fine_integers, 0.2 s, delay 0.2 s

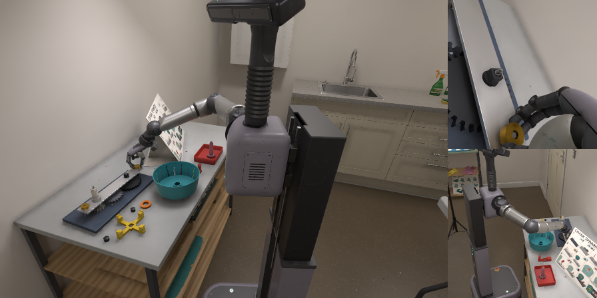R 529 -332 73, -1 0 -100, 98 20 -1, 18, tips 12 24 104, 21 55 105, 5 55 105, -8 34 50. Base. Camera 136 623 688, 0 -88 -47, -100 -1 3
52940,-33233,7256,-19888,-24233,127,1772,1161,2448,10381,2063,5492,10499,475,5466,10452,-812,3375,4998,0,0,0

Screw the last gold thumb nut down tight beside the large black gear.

53077,-33215,7319,-27374,-15409,7,185,1436,4369,9668,1835,4404,10150,478,4494,10106,-811,3477,4806,19,-13,-4
